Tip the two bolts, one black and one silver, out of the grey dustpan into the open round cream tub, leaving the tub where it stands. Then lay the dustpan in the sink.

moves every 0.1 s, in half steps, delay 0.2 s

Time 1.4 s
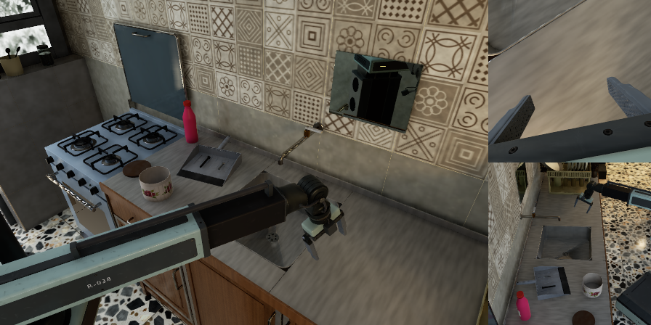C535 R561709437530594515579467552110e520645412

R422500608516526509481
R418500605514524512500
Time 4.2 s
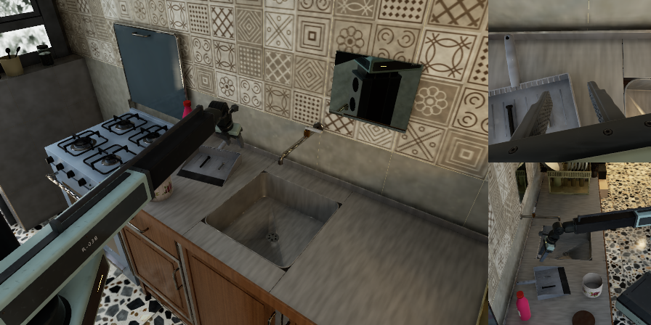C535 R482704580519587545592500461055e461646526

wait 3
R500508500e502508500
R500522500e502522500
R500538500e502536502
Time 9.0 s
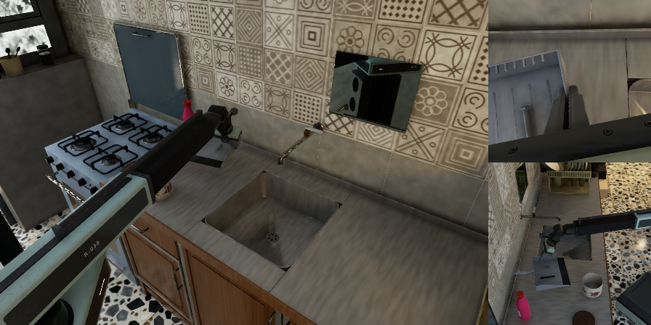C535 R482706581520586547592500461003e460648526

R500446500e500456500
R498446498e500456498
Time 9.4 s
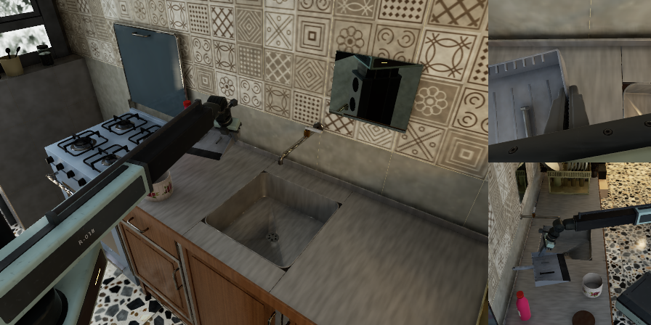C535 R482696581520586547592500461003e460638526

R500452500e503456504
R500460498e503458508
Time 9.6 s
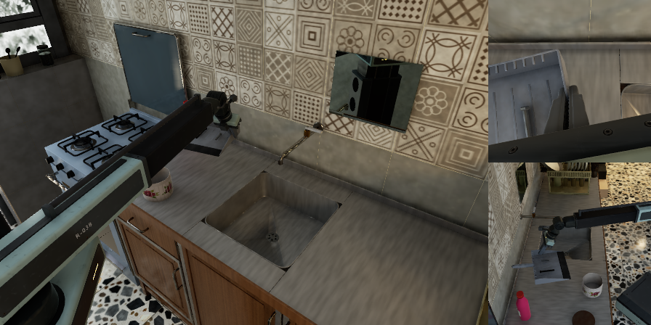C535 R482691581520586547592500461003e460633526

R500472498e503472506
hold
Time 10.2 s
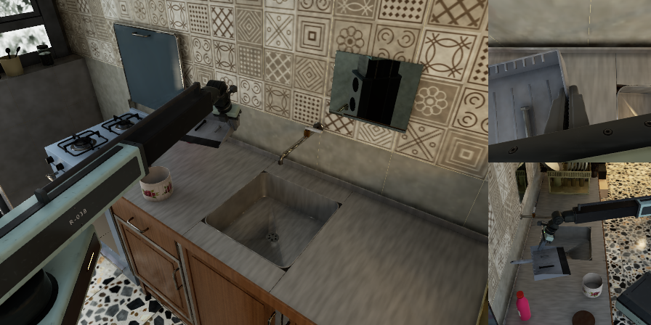C535 R482683581519587545592500461003e460625527

R498498498
R479498494501492504500
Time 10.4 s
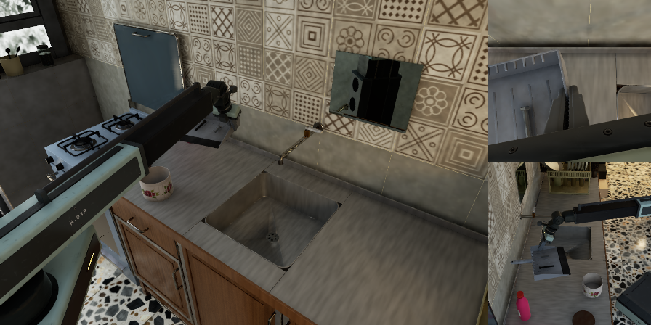C535 R482683581519587545592500461003e460625527

R451498489501482504500
R421496480502472502500
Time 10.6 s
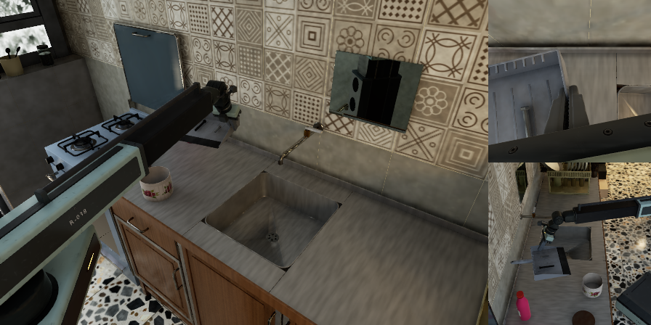C535 R482683581519587545592500461003e460625527

R399496472502466502500
R390496465500464502500
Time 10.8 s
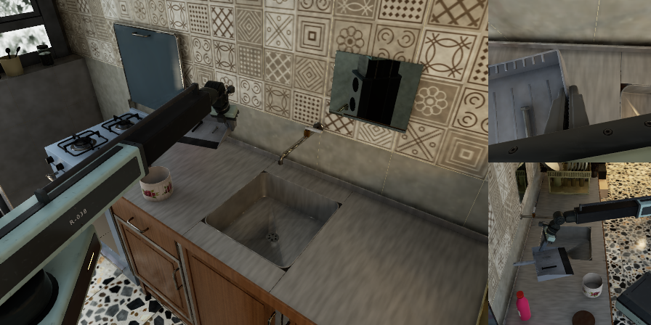C535 R477683580516587547594500467003e458625525

R389498461501464504500
R389500459501464504500
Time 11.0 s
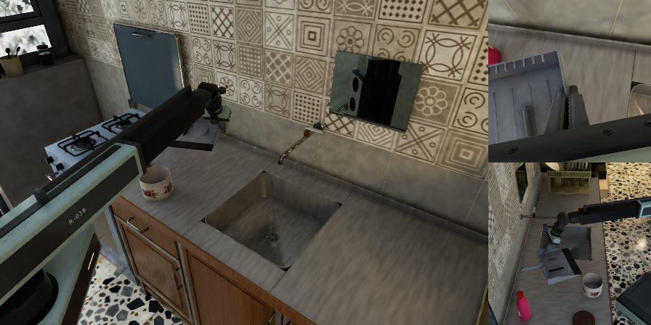C535 R466683577510587549598500480003e451625520

R391500459501464504500
R395498458501466504500
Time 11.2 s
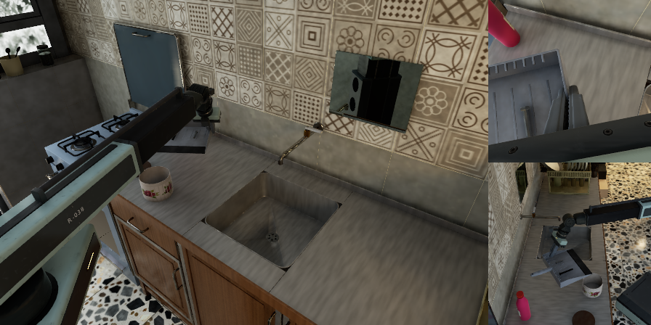C535 R455683573504587550600500493003e445624515

R398500456501468504500
R402500455498472502500
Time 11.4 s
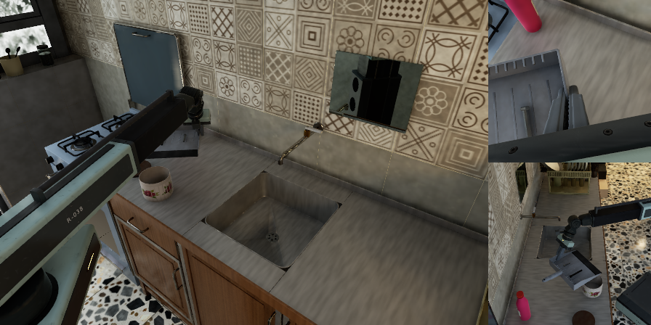C535 R443683569497586550600500507003e438625511

R405500457498474502500
R411498457500474500500
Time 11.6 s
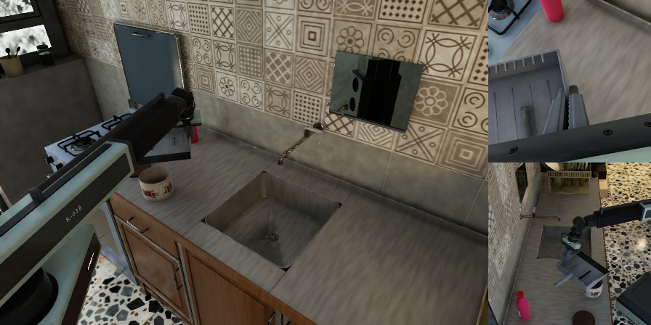C535 R432683564491586550598500519003e432625506

R417500458502476498500
R430498464504480489500
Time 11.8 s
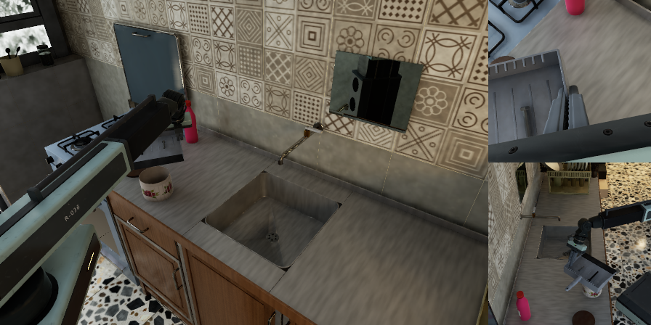C535 R422683560487587548596499529003e425625502

R444496472509482482500
R462490483512486475500
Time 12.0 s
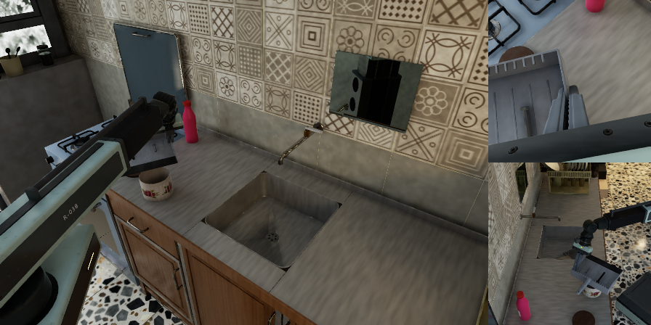C535 R413683555484586548593496538003e419625498

R476486490515490471500
R482482493515494473500
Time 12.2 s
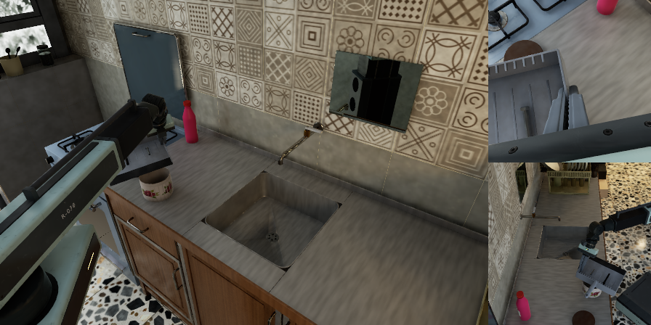C535 R406682552488586550589488543003e411625494

R482482491512496477500
R484486489507498484500
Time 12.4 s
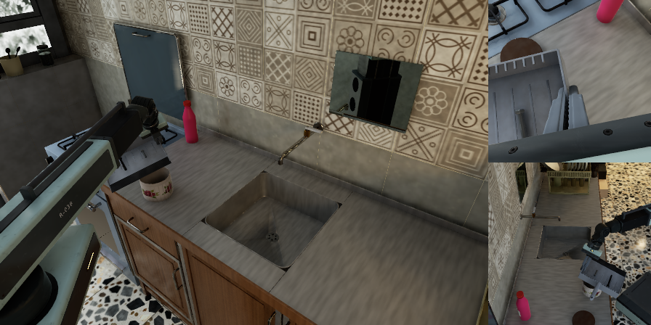C535 R404680551496584555585474546003e404624489

R486490488504500491500
R488492492505502493500
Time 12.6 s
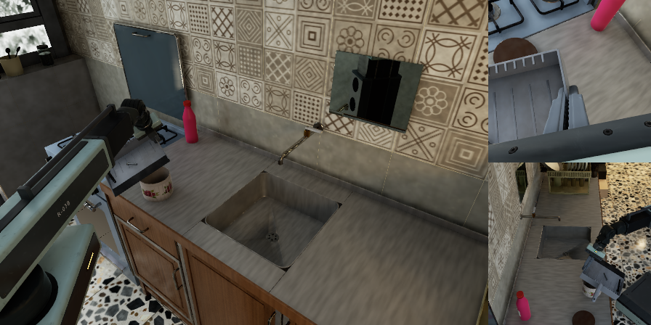C535 R402678551503580559581463545003e398624485

R491494494505502493500
R491490494504500491500
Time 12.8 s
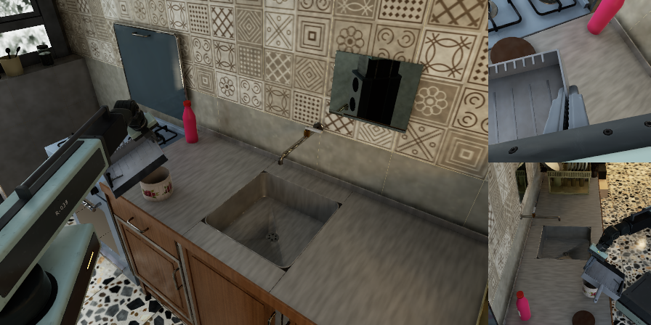C535 R400677549507579561579458544003e395624483

R491484494508500486500
R490474492511500480500
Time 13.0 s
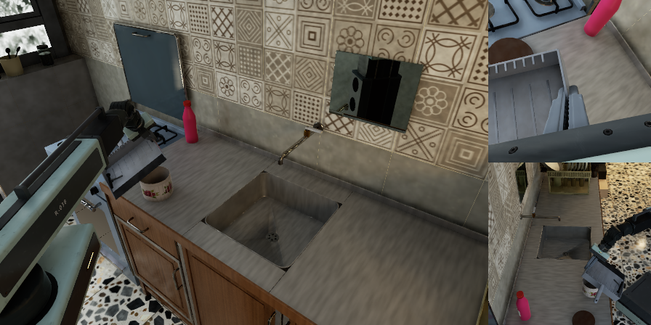C535 R399676549511577563578454543003e392624481

R490466492514500475500
R493454493517500470500
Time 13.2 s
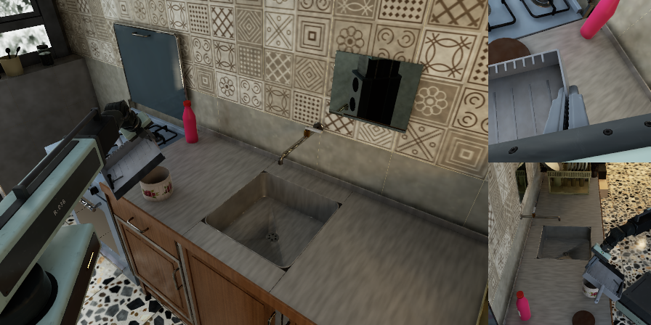C535 R398674548515574566575448541003e389624479

R493446495519500468500
R495442497518500466500
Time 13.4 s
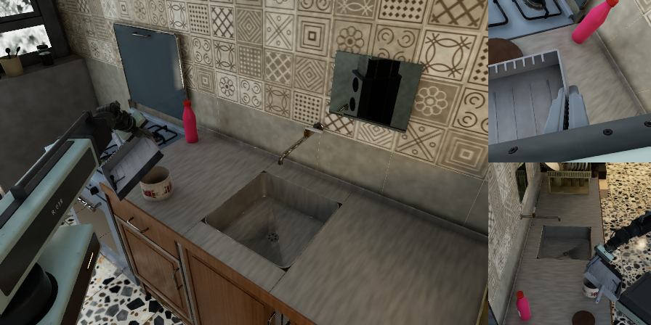C535 R397670548522568570569438538003e383624475

R498438498518502466500
R504434501519502468500
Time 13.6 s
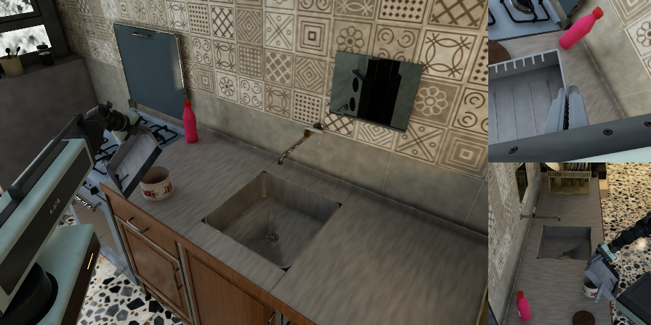C535 R397664547531559575560427533003e378624472

R513430504519500468500
R518430507517500468500
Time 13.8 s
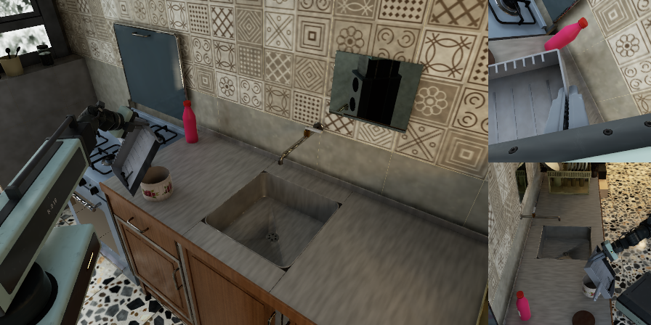C535 R396657547538549578550418527003e374624469

R518428509517502468500e493506497
R516428507519502468500e494508499
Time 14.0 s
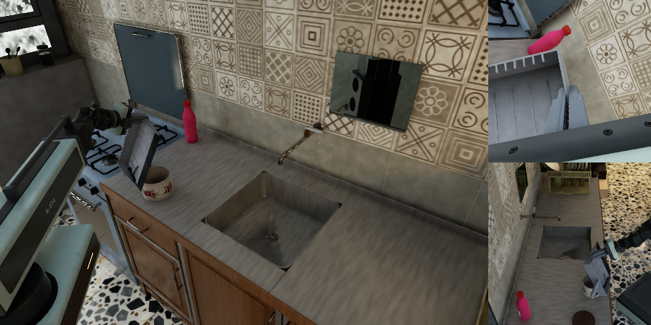C535 R398649548544538582539410520003e372624468

R509432504517500470500e495510497
R502434500515500473500e493506495
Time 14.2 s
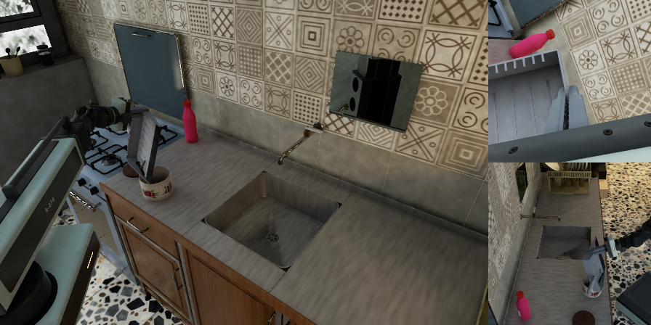C535 R400642549548527583528405514003e371624468

R493436495513500473500e488506492
R482440489514500475500e482506489
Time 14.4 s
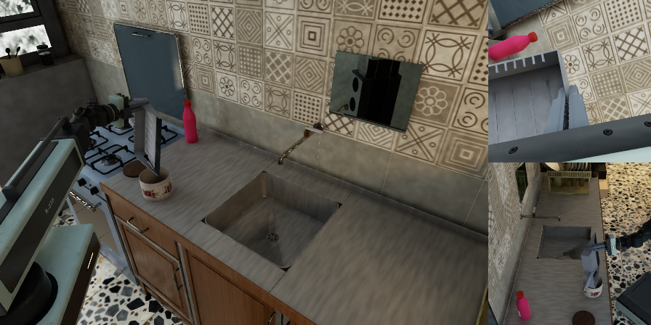C535 R401635549551515585517402508003e370624467

R475444484512500477500e477508486
R474454482511502482500e477508486
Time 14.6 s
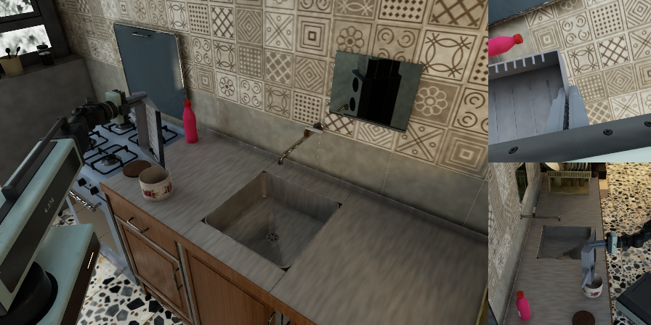C535 R400628549552505585507400502003e369624467

R477464484508500486500e482508489
R484478491504500491500e488506492
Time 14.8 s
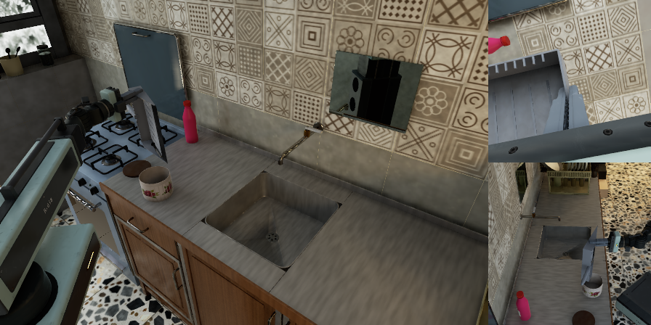C535 R397622547552497585498400497003e367624465

R493488495e495506497
Re500506500
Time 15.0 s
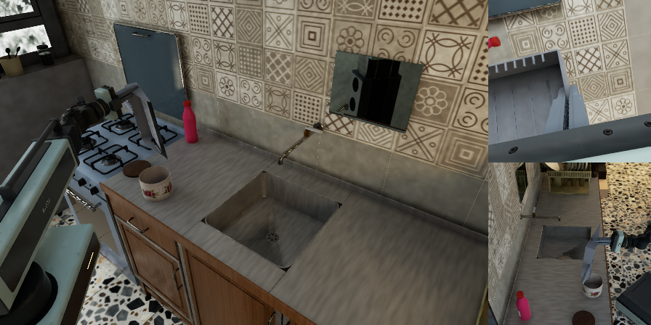C535 R395618546552491585493400494003e365624464

R500498500502500498500
hold
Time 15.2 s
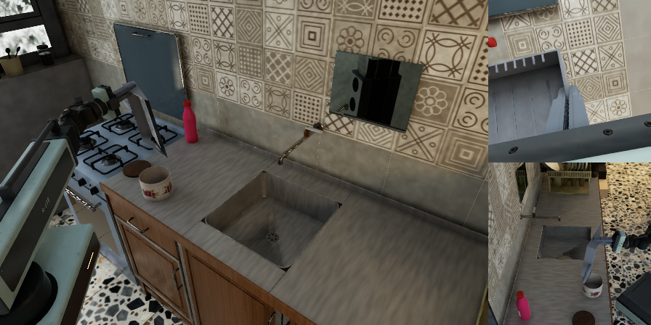C535 R394617545552490585491401493003e364624463

hold
R502498500500500498500
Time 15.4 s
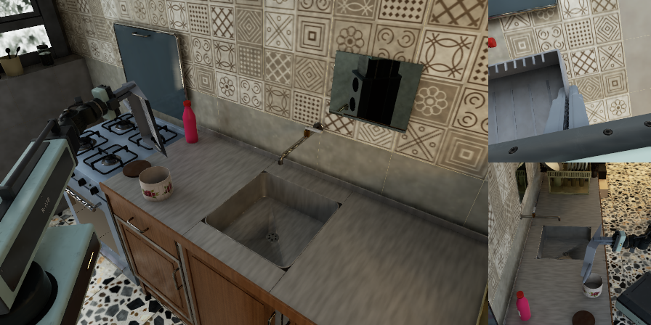C535 R394617545552489585491401493003e364624463

R502504500e502506500
R500516500e502518500
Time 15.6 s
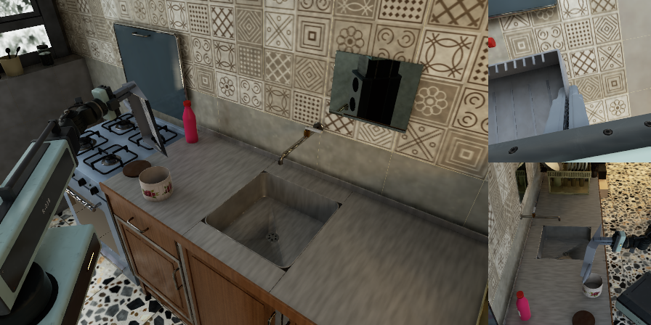C535 R394617545552489585491401493003e364625463

R500530500e500534500
R500544500e500540500
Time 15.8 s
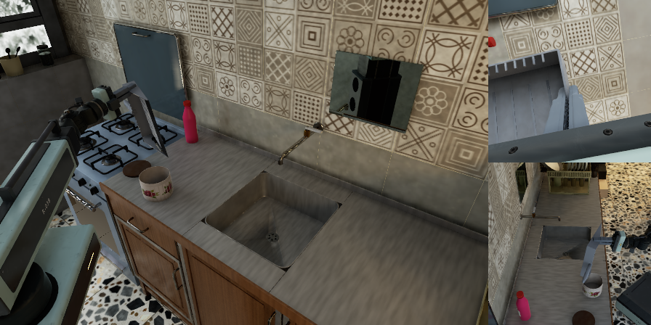C535 R394618545552489585490401493003e364625464

R500554498e500546498
R500554498e500544498
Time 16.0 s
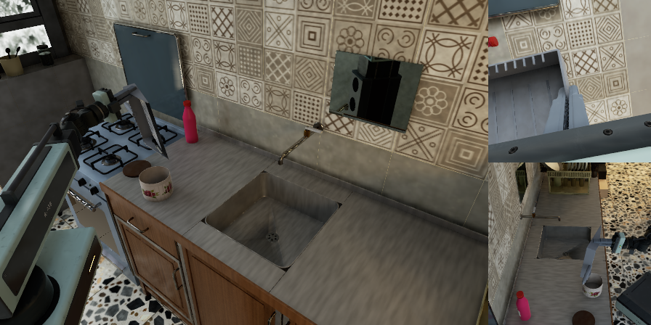C535 R394621545552489585490401493003e364628464

R500550500e500544500
R500548500e500544500
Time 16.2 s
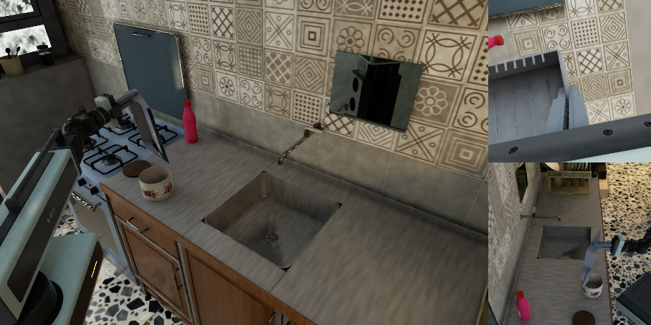C535 R394627545552490585491401494003e364633463

R500546500e500544500
R500546500e502544500
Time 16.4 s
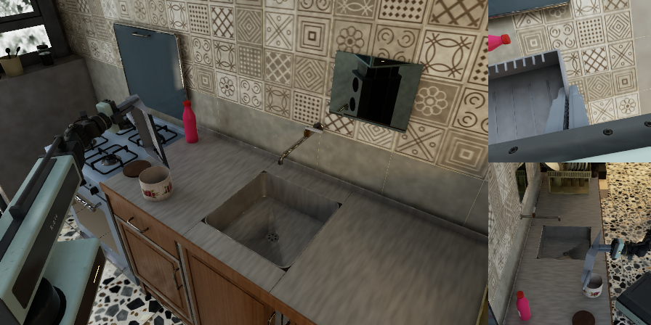C535 R394632545552490585491401494003e364638463

R502546500e502544500
R502544500e502544500
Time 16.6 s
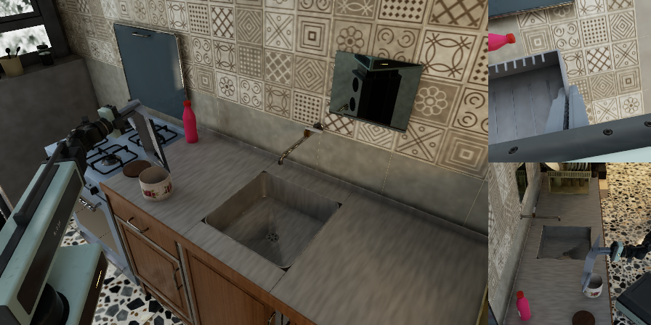C535 R394637545552490585491401494003e364643463

R500536498e500544500
R500522498e500530500
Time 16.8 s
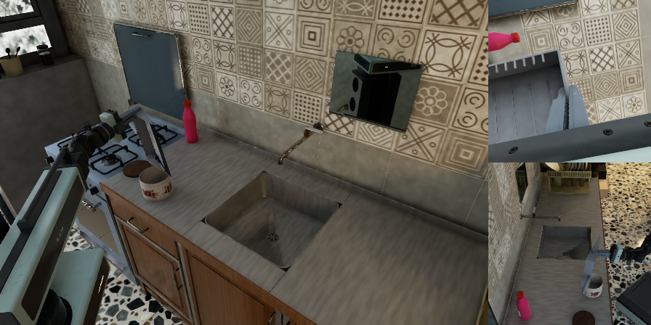C535 R394642545552490585491401494003e364648463

R500506500
hold
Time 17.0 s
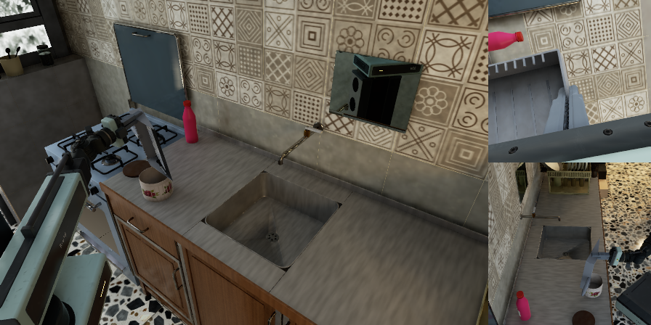C535 R394646545552489585490401493003e364653463

hold
hold
